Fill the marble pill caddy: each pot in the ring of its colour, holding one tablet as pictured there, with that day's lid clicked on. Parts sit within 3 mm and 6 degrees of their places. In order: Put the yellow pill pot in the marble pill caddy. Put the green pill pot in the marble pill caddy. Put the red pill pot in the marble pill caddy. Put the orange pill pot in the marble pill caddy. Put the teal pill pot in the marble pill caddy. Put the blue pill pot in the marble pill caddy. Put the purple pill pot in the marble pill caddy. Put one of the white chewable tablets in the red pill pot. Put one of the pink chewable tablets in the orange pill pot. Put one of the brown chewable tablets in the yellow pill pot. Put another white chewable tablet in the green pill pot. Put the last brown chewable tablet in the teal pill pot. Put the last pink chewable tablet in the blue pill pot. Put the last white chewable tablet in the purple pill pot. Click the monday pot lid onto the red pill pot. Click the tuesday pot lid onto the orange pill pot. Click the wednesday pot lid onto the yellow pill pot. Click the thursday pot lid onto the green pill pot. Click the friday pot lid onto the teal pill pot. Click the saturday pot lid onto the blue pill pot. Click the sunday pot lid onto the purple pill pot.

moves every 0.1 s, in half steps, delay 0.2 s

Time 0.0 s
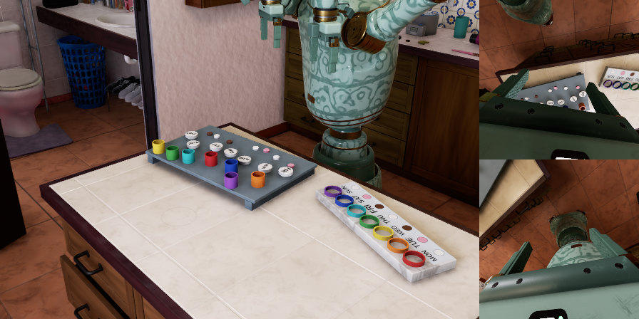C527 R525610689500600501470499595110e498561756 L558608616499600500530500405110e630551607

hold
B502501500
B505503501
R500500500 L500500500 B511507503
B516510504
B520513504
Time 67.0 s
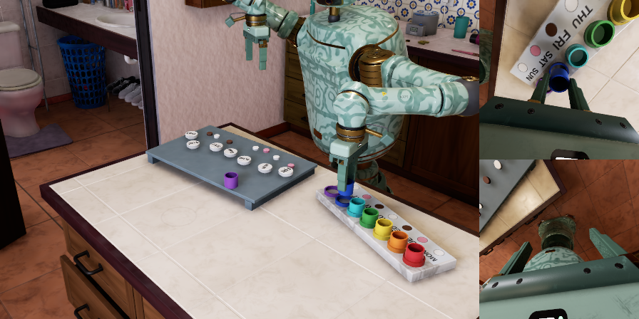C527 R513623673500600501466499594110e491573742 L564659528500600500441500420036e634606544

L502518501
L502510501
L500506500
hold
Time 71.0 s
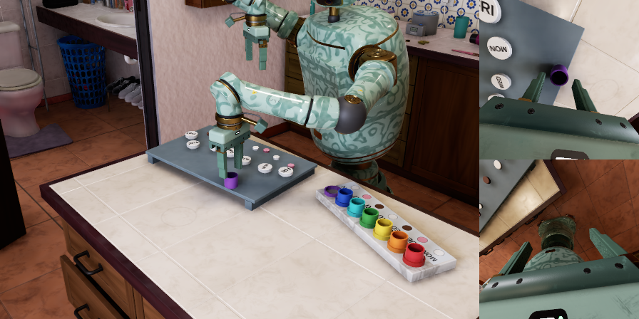C527 R513623673500600501466499594110e491573742 L493658547500600500440500420053e564617544

L500508500
hold
hold
L502498501500500500481
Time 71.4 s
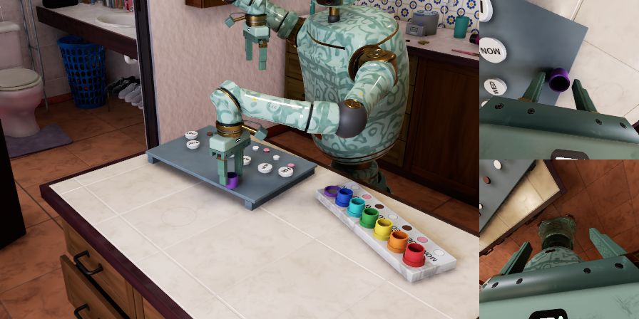C527 R513623673500600501466499594110e491573742 L493663547500600500440500420053e564620544

hold
hold
hold
hold
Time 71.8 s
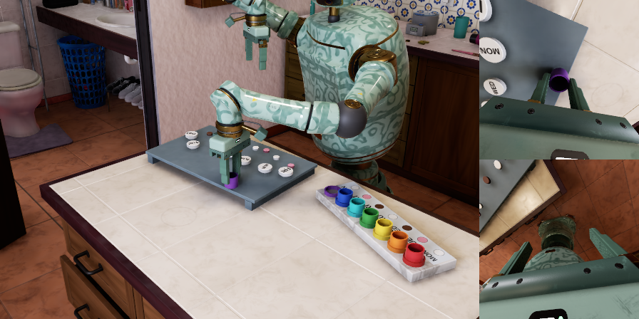C527 R513623673500600501466499594110e491573742 L493663547500600500440500420035e564620544

hold
L502480501
L506462501
L530446497
L561444493
L591460490
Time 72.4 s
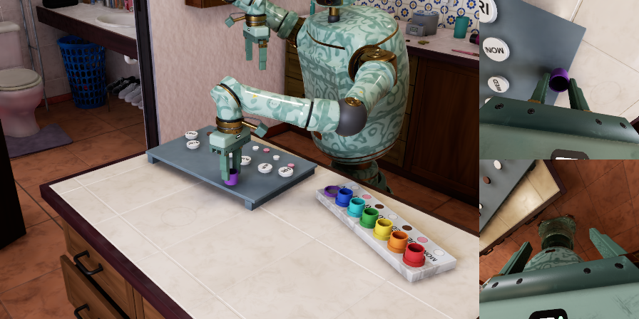C527 R513623673500600501466499594110e491573742 L493659547500600500440500420035e564618544

L609480490
L617492487
L617498487
L619502488
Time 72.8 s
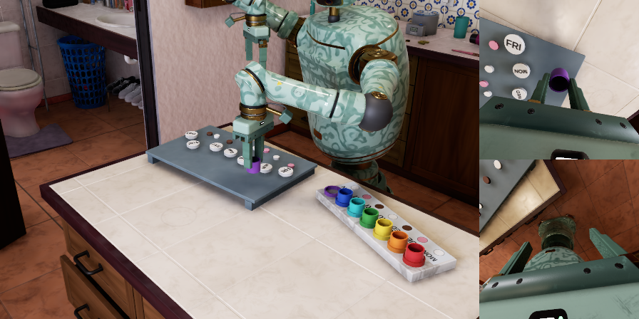C527 R513623673500600501466499594110e491573742 L510650545500600500440499420035e581613538

L618504489
L614508488
L607510489
L593508491
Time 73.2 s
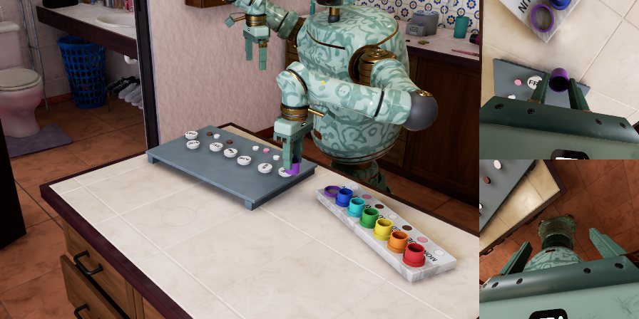C527 R513623673500600501466499594110e491573742 L535651543499600500440499420035e606611536

L574506493
L552506494
L532504498
L516500499
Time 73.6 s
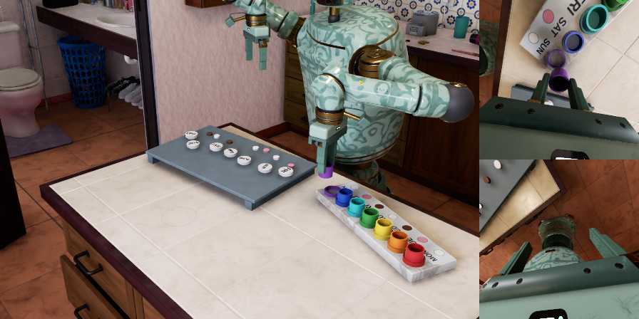C527 R513623673500600501466499594110e491573742 L554652540500600500440500420035e626608541

L506500501
hold
hold
L500510500
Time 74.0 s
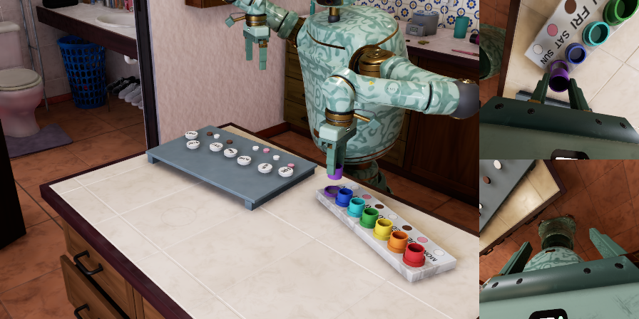C527 R513623673500600501466499594110e491573742 L559653540500600500440500420035e630607543

L498522499
L500532500
L500536500
L502534501
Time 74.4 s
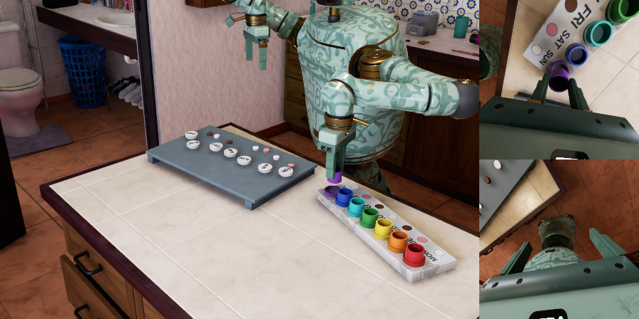C527 R513623673500600501466499594110e491573742 L558656540500600500440500420035e630607543

L500528500
L500520500
L502512501
L502504501
